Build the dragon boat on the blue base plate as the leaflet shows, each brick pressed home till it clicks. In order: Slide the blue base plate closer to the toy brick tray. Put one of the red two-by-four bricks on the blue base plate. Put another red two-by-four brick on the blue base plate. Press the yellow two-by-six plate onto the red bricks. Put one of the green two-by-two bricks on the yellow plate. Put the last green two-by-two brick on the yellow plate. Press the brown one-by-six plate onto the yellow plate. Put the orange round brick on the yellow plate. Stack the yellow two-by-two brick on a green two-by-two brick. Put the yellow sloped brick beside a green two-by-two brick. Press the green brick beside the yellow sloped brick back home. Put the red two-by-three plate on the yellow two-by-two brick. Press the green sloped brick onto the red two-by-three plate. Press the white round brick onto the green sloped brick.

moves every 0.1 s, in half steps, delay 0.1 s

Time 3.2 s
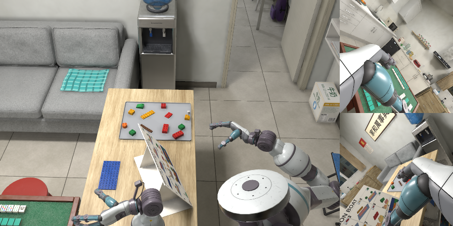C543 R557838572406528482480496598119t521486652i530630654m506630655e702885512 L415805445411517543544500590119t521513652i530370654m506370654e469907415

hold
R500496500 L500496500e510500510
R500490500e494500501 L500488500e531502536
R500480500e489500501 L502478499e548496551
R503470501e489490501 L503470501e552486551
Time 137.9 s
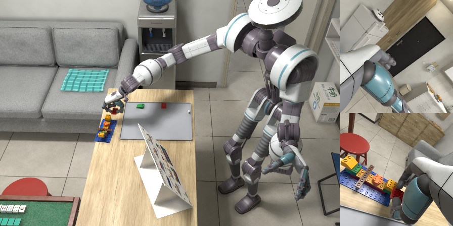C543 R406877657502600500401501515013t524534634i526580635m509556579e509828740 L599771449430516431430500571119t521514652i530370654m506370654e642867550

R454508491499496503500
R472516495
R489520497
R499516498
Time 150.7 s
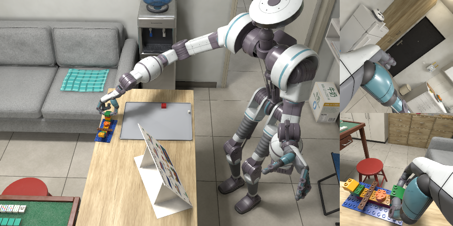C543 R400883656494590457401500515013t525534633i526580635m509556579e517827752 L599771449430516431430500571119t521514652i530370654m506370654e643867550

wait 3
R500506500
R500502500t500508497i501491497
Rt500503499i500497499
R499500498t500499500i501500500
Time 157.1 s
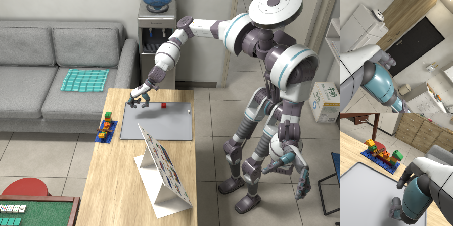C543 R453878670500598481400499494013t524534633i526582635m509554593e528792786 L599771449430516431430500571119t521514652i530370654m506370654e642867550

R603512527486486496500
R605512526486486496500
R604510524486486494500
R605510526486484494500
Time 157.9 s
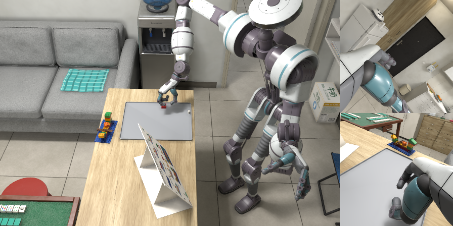C543 R498882680510592463404499473013t524534633i526582635m509554593e524751788 L599771449430516431430500571119t521514652i530370654m506370654e642867550

R599514524488486495500
R594520520490488494500
R587524515493492495500
R564526505496494497500
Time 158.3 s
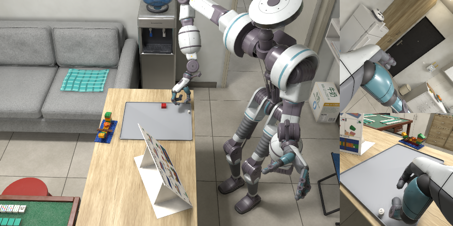C543 R520886685516588456406500465013t524534633i526582635m509554593e526751790 L599771449430516431430500571119t521514652i530370654m506370654e642867550

R539524497
R516516496
R504506498499500498500
hold
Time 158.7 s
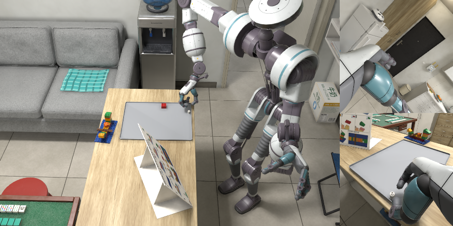C543 R528890684517588455407500463013t524534633i526582635m509554593e527756791 L599771449430516431430500571119t521514652i530370654m506370654e642867550

R500500500
R499502498
R493510490
R488520482
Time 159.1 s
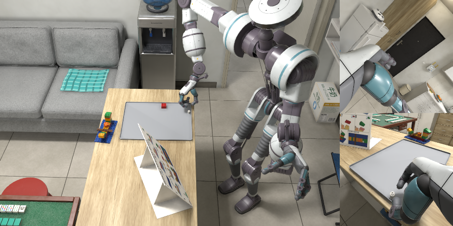C543 R528890684518588455407500463013t524534633i526582635m509554593e527757791 L599771449430516431430500571119t521514652i530370654m506370654e642867550

R492530477
R498534476t500502500i500498500
R504530482t500505500i501495500
R503522489501500502500i501495500
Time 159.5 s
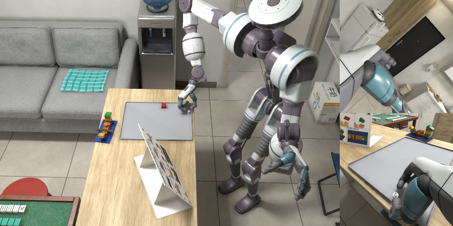C543 R526896679518587455407500463013t524535633i526582636m509554593e529767792 L599771449430516431430500571119t521514652i530370654m506370654e642867550

R502512495i501495500
Ri501495500
Ri500495500
Rt499501501i500495500
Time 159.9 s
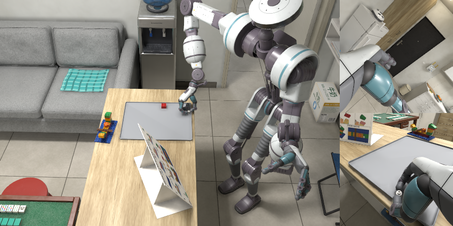C543 R527898678518588455407500463005t525539633i527575636m509554593e531771793 L599771449430516431430500571119t521514652i530370654m506370654e642867550

R500502500t500498501i500499500
R500490500t500501499i501498498m500500499
R495474498t500505498i501495497m500500496
R477456494500502500500t501507497i501494497
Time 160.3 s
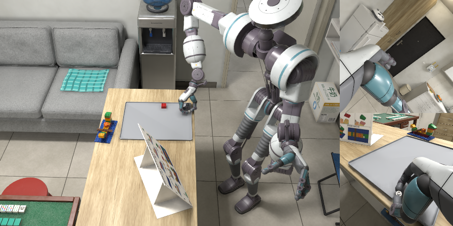C543 R526896678518588455407500463004t524539633i527572635m509554592e530768792 L599771449430516431430500571119t521514652i530370654m506370654e642867550

R457448491500508500500t500503499i500497499m500500496
R436454487500518500500t500503499m500500496
R420462482500528500500m500500496
R413470481500534500500t501504499i501496499m500500496
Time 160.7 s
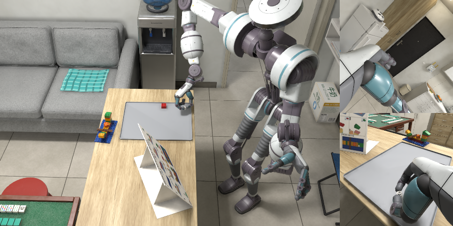C543 R515886675513588454404500472002t524540632i527571635m509554586e527761791 L599771449430516431430500571119t521514652i530370654m506370654e642867550

R413478481500536500500t501505499i501495498m500500496
R414484483501536502500t501506498m500500496
R413486481501536502500i501494497m500500496
R411488482501538502500t501507497m500501497
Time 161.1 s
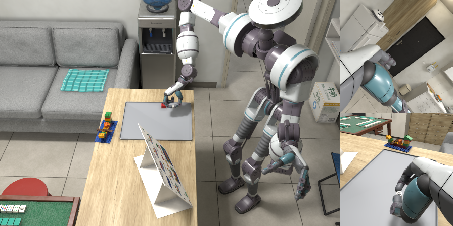C543 R495881672501588452400501498001t524541632i527571635m509554581e528769791 L599771449430516431430500571119t521514652i530370654m506370654e642867550

R411488482501538502500i501493496
R412488479501538502500t501508497i501492496m500501499
R412488479501538502500
R412488479501538502500
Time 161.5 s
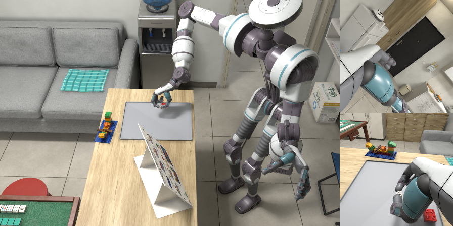C543 R476878667488588453404501526002t524541632i527571635m509556579e529787788 L599771449430516431430500571119t521514652i530370654m506370654e642867550

R410488480502536504500
R412488479502536504500e486596448
R411488477501538502500e480592438
R411488477501538502500e477592428
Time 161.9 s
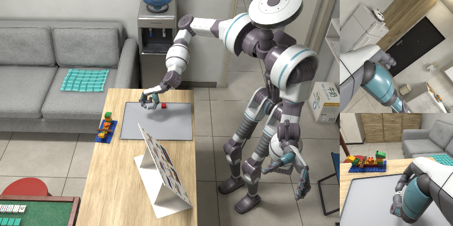C543 R456875664476588458414501551002t524541632i527571635m509556579e526806778 L599771449430516431430500571119t521514652i530370654m506370654e642867550

R411488477503538501500e474586421
R411490477503538501500e469580412
R408486477502538504500e466568407
R411490477502538504500e463560402
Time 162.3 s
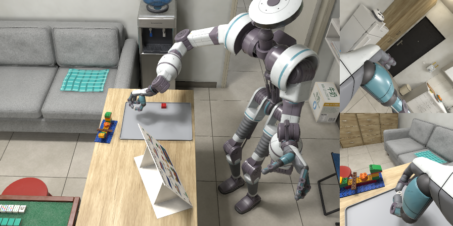C543 R436872659466588467432501573002t524541632i527571635m509556579e519823760 L599771449430516431430500571119t521514652i530370654m506370654e642867550

R409488478501538502500e460548396
R406490478501536502500e459538393
R406490478502534504500e458526391
R414496478504526503500e461514405
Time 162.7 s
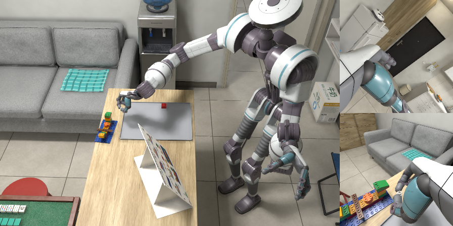C543 R415870655458588477453501588002t524541632i527571635m509556579e511831738 L599771449430516431430500571119t521514652i530370654m506370654e642867550

R424500482503516501500e468504424
R450512491501508502500e482504453
R476520497e495504478
R493518499
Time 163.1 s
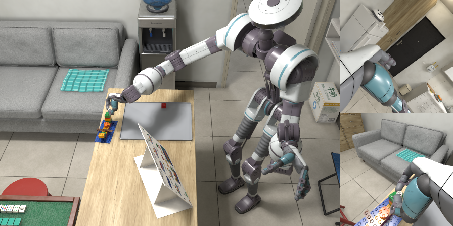C543 R402871652457588482463501593002t524541632i527571635m509556579e506832727 L599771449430516431430500571119t521514652i530370654m506370654e642867550

Rt501507498i501493497
Rt501504499i501496499
Rt501503499
R500502500
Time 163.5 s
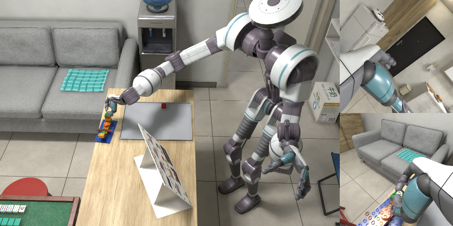C543 R401872652456588482463500593002t524541633i527571636m509556579e506832727 L599771449430516431430500571119t521514652i530370654m506370654e643867550

R497508499500500504500m500500501
R497514499499500507500
R499514498498500505500
R500510500
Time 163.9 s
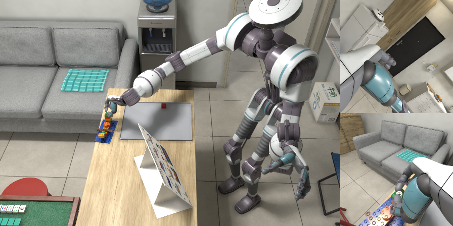C543 R401874652453586482463499593002t524541633i527571636m509556579e507833727 L599771449430516431430500571119t521514652i530370654m506370654e643867550

R500506500
hold
Rt501505499
Rt501506498i500495497
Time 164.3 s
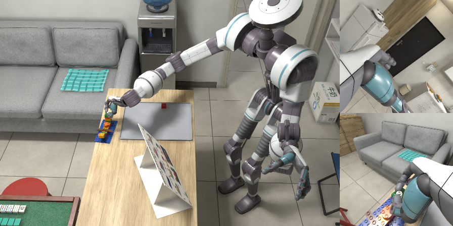C543 R400875652452586482463499593002t524541633i527571636m509556580e507833727 L599771449430516431430500571119t521514652i530370654m506370654e643867550

Rt501507498i501493497m500500499
R500504500t501508497
R500506500i501492496
R500510500t501508497i501492496
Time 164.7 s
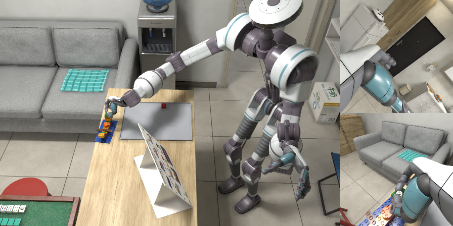C543 R400875652452586482463499593002t525541632i527571636m509556579e508833727 L599771449430516431430500571119t521514652i530370654m506370654e643867550

R500512500
hold
hold
hold
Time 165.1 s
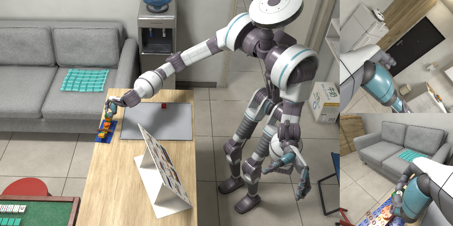C543 R400875652452586482463499593001t525541632i527571635m509556579e508833727 L599771449430516431430500571119t521514652i530370654m506370654e643867550

R500504500
R500498500
hold
R498500501
R498502501t501507498i501493497
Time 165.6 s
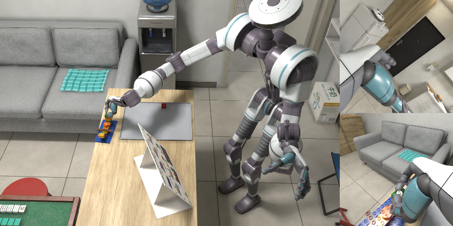C543 R400875652452586482463499593001t525541632i527571635m509556579e508833727 L599771449430516431430500571119t521514652i530370654m506370654e642867550

R498504501t501504499i501495498
Rt501503499i501496498
Rt501504499
Rt501505499i501495498
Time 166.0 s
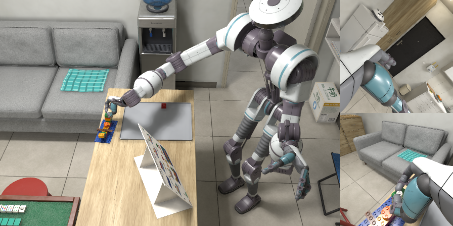C543 R400875652452586482463499593002t525541632i527571635m509556579e508833727 L599771449430516431430500571119t521514652i530370654m506370654e643867550

R500504500t500507498i501494497
Rt500508498i501493497
R498506501t500508497i501492496
R498508501t501508497
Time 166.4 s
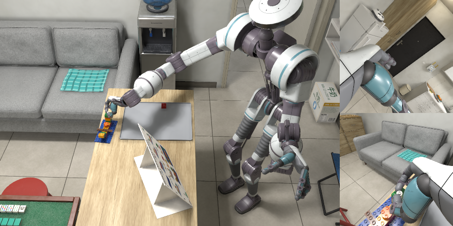C543 R400875652452586482463499593001t525541632i527571635m509556579e508833727 L599771449430516431430500571119t521514652i530370654m506370654e642867550

R500510500
R500510500
hold
R500510500
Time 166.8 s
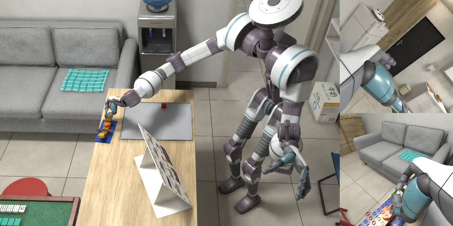C543 R400875652452586482463499593001t525541632i527570635m509556579e508834727 L599771449430516431430500571119t521514652i530370654m506370654e643867550

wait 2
R500504500
R500500500
R498498501
hold
R498502501t500506498i501493497
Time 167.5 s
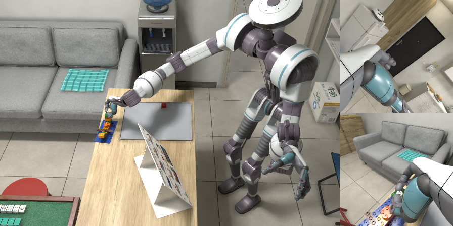C543 R400875652453586482463499593001t525542632i527571635m509556579e508834727 L599771449430516431430500571119t521514652i530370654m506370654e642867550

R499504498t500504499i501496498
Ri501497499
R500502500t499501500i500499500
Rt499498502i499502502m500499514
